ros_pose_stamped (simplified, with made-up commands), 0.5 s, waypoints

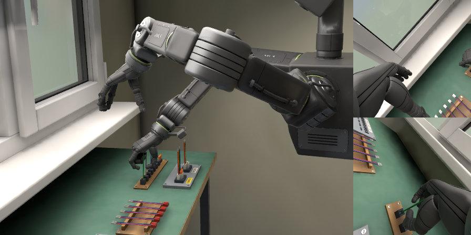R 570 60 51, 10 8 -99, 70 70 13, 8, tips 14 25 90, 15 54 91, 6 36 62, -8 33 55, -18 33 50. L 509 254 293, 0 0 -100, -100 0 0, 81, tips 13 10 103, 18 -89 104, 3 -90 105, -11 -90 102, -24 -88 86. Base. Camera -51 1232 546, 38 -89 -24, -92 -39 -3
right_pose: {position: {x: 0.5699, y: 0.0599, z: 0.0512}, orientation: {x: 0.381, y: 0.922, z: 0.055, w: 0.033}}
right_gripper: {position: 0.0080}
right_thumb: {thumb_x: 0.0143, thumb_y: 0.0248, thumb_z: 0.0899}
right_index: {index_x: 0.0147, index_y: 0.0543, index_z: 0.0915}
right_middle: {middle_x: 0.0056, middle_y: 0.0364, middle_z: 0.0622}
right_ring: {ring_x: -0.0084, ring_y: 0.0334, ring_z: 0.0553}
right_little: {little_x: -0.0179, little_y: 0.0331, little_z: 0.0496}
left_pose: {position: {x: 0.5090, y: 0.2541, z: 0.2932}, orientation: {x: 0.707, y: -0.707, z: 0.000, w: 0.001}}
left_gripper: {position: 0.0806}
left_thumb: {thumb_x: 0.0126, thumb_y: 0.0103, thumb_z: 0.1033}
left_index: {index_x: 0.0177, index_y: -0.0890, index_z: 0.1043}
left_middle: {middle_x: 0.0033, middle_y: -0.0895, middle_z: 0.1052}
left_ring: {ring_x: -0.0105, ring_y: -0.0901, ring_z: 0.1021}
left_little: {little_x: -0.0237, little_y: -0.0879, little_z: 0.0857}
base: {forward: 0.0000, left: 0.0000, turn_left: 0.000}

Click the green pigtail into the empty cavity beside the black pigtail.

right_pose: {position: {x: 0.5701, y: 0.0598, z: 0.0511}, orientation: {x: 0.381, y: 0.922, z: 0.055, w: 0.033}}
right_gripper: {position: 0.0012}
right_thumb: {thumb_x: 0.0143, thumb_y: 0.0288, thumb_z: 0.0899}
right_index: {index_x: 0.0148, index_y: 0.0477, index_z: 0.0916}
right_middle: {middle_x: 0.0057, middle_y: 0.0365, middle_z: 0.0617}
right_ring: {ring_x: -0.0085, ring_y: 0.0335, ring_z: 0.0544}
right_little: {little_x: -0.0174, little_y: 0.0332, little_z: 0.0490}
left_pose: {position: {x: 0.5095, y: 0.2539, z: 0.2929}, orientation: {x: 0.707, y: -0.707, z: 0.000, w: 0.001}}
base: {forward: 0.0002, left: -0.0002, turn_left: 0.000}
